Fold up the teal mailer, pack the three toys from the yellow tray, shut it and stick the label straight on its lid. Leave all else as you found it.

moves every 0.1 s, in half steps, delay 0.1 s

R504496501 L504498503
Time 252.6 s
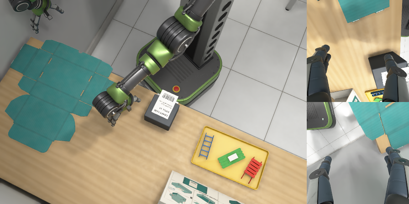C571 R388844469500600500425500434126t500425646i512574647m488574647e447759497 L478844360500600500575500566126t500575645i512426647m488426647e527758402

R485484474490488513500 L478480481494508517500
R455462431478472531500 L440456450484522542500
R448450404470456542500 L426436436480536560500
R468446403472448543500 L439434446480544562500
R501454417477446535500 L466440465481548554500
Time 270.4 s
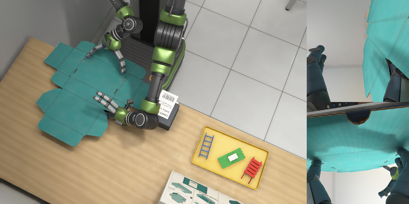C571 R452867423470564429590495457126t500407634i512592635m488592635e438807524 L449845368410501545495599488126t500584640i512417641m488417641e522785417

R493476489 L502496500
R481480463500502500500 L504496499
R468486435500504500500 L504498499500498500500
R460496420t500499500 L502498498500498498500
R462504422498504500500 L502498498
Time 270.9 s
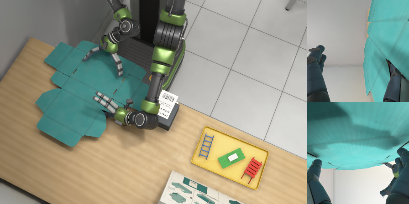C571 R448863414470565430589494456126t500407633i512592635m488592635e441807519 L450845367410501543495599488126t500584640i512417641m488417641e522785417

R475516448 L502498498
R489522476
R496526497 L502496500500498500500
R499528504500500500500t500501500i500499501m500499501 L502496500500498498500t500499500
R499526504t500505503i500496503m500496503
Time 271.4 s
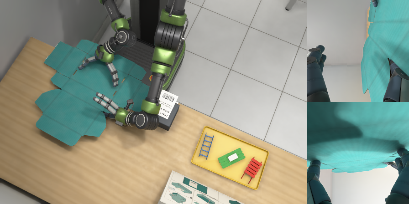C571 R445866407468564430589495455126t500405632i512592634m488592635e443806514 L450845366410501543496599489126t500586639i512417641m488417641e522785417

Rt500509505i500492504m500493504 Lt500497501
Rt500511507i500491505m500492504 Lt500496502
Rt500509506i500493504m500496502
Rt500507505i500495504m500501500 Lt500495503
Rt500505503i500496502m500504498 L500494500500500500500
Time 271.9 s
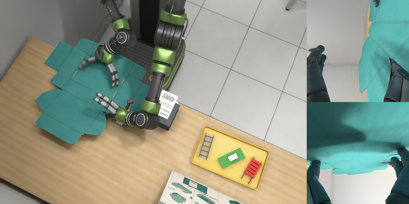C571 R445866407468564430589495454126t500405632i512592634m488585639e444806513 L450845366409501542496599489126t500586639i512417641m488417641e522784417

Rt500504503i500497502m500504498 L501484506501504504500t500495503
Rt500503502m500503498 L502472512503508510500t500495503
Ri500498501m500503498 L508460517506510517500t500494503
Rt500504503i500498502m500501499 L513450522512512520500
Rt500507505i500496503m500498501 L522444529514512520500t500493504
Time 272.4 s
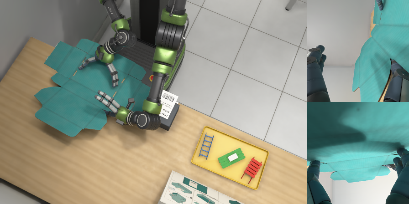C571 R445866407468564430589494454126t500404632i512591635m488590636e444806513 L452839368412493546489599493126t500586639i512417641m488417641e523785417

Rt500509506i500494504m500496503 L527442538514512518500t500493504
Rt500511507i500493504m500495503 L532448549513512512500
Rt500512507i500492504 L533456559512514504500t500494503
Rt500510506i500493504 L532470567509516495500
Rt500508505i500494503m500501499 L527482572508516487500t500497502
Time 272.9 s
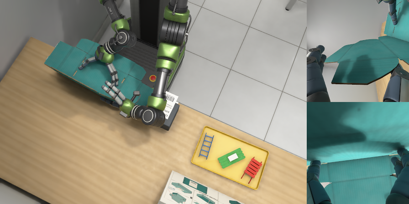C571 R445866407468564430589495454126t500405632i512592634m488585639e444806513 L459829378417484553482598503126t500581642i512417641m488417641e527793427

Rt500506504i500496503m500503498 L524498576502512482500t500498501
Rt500505503i500497502m500504498 L520510575497506479500t500499501
Rt500504503m500504498 L519518569492500483500t500501500
Ri500498502 L514518558490496487500t500502499
Rt500503502 L509514538t500503498
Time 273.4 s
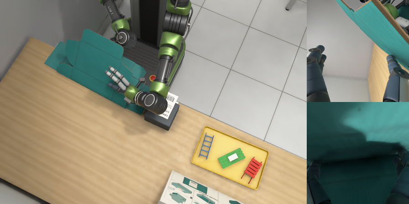C571 R445866407468564430589495454126t500405632i512592634m488589637e444806513 L463831393418496557495600500126t500580643i512417641m488417641e531801444

L502504514t500503498
Rt500505503i500497501m500499500 L493492475507504505500t500504498
Rt500506504i500496502m500498501 L485482444515506512500t500504498
L477480416514502520500t500505497
L474488410507494523500
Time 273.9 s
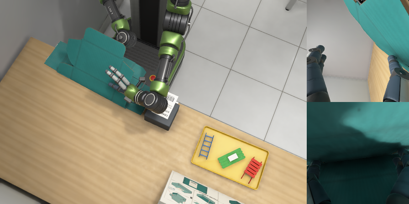C571 R445866407468564430589495454126t500405632i512592634m488588637e444806513 L462829388419490557490599504126t500583641i512417641m488417641e529798436

Rm500501500 L467508411501486520500t500503498
L467522417498482516500
Rt500505503i500497502 L473522442497484508500
Rt500504503m500501499 Lt500499501
Ri500498501
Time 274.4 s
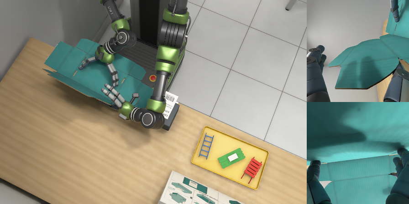C571 R445866407468564430589495454126t500405632i512592634m488589637e444806513 L456831372415480550479598502126t500586639i512417641m488417641e525787420

Rt500503502m500501499 Lt500498501
Rt500504503
Rt500507505i500496503m500498501
Rt500509505i500495503m500497502
Rt500510506i500494504m500496502 L498500500
L498502500
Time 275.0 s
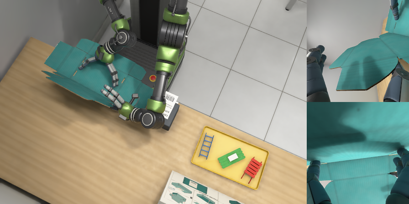C571 R445866407468564430589495454126t500405632i512592634m488588637e444806513 L456831372415481549479598502126t500584640i512417641m488417641e525788420

Rt500507505i500494504m500499501
Rt500506504i500495503m500502500
Rt500504503i500496502m500503499
Ri500497501m500503498
Rt500503502i500498501
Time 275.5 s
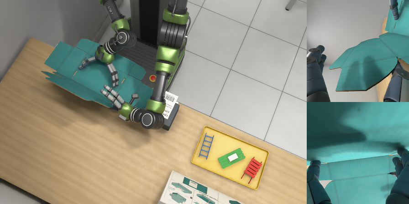C571 R445866407468564430589495454126t500405632i512592635m488589637e444806513 L456832372415481549479598502126t500584640i512417641m488417641e525787420

R497508506502500498500i500499501m500502498 L504502499499500496500
R493492507506500497500t500502502i500501500m500503498 L513506492495498489500
R481482510519498490500t500501500i500502499m500504497 L522510487490496485500
R462478511535498482500t500499499i500502499m500504498 L526512487488494480500
R448480515550498476500 L528512490488494480500
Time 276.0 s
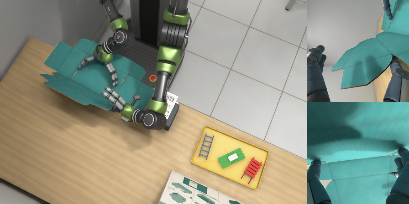C571 R442865407471572437589495454126t500406633i512593634m488592634e443806514 L459834370413490548487599497126t500584640i512417641m488417641e527789422

R439486516560498472500 L525512491489494478500
R437490516564496470500 L523516493489496478500
R436492514564498470500 L519518496489496478500
R444502513556498475500 L516522502488496480500
R459516509541498481500 L511524511489496478500
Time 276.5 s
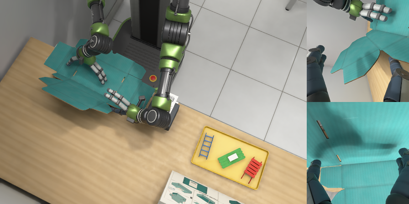C571 R429863411490597476589497454126t500406633i512594634m488594634e441805503 L464838368411508545503599489126t500584640i512417641m488417641e529793427

R477530507526498489500 L505524521488498480500
R491538507 L504522529490498481500
R497532506 L511514536492498487500
L522498545497500496500
R499516504 L525482554503502508500
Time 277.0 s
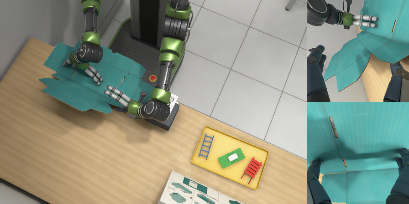C571 R426868412494599487589499455126t500405632i512595633m488594634e441803497 L466842374412522543515597482126t500584640i512417641m488417641e530798436

L523468557512502520500
L509464556516502528500
Ri500499501 L491468551518504533500
L470478542516504530500t500499501
L449492532513504526500
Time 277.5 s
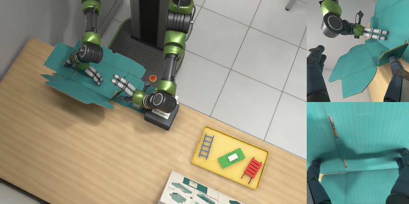C571 R426868412494599487589499455126t500405632i512595633m488594634e440803497 L467835385411501545497600492126t500586639i512417641m488417641e533801444

L433508517510502517500t500498502
Rt500499500i500498501 L425520502507500511500t500497502
L438524496503500504500
L462516495
Rt500501501
